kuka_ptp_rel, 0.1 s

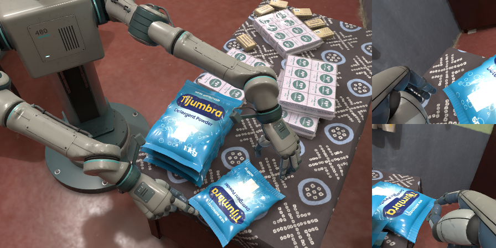R joints 101 3 62 47 -49 -29 37, 730 127 53, 1 50 -86, 96 23 15, 0, tips 33 78 95, 29 110 116, 5 29 74, -8 26 68, -19 29 64. L joints 110 -1 -52 43 -126 55 140, 754 390 73, 3 -8 -100, -97 -26 -1, 70, tips 15 -5 122, 21 -90 123, 4 -90 123, -12 -90 119, -28 -91 103. Torso joints 459. Camera 1057 4 822, -55 26 -79, 44 90 -1

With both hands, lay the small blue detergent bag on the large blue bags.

R: PTP_REL {A1 -0.05, A2 -0.05, A3 0.02, A4 -0.10, A5 0.03, A6 -0.04, A7 -0.04}
L: PTP_REL {A1 -0.83, A2 0.69, A3 -0.87, A4 -1.19, A5 -0.33, A6 0.33, A7 2.10}
L: GRIP(70.0)
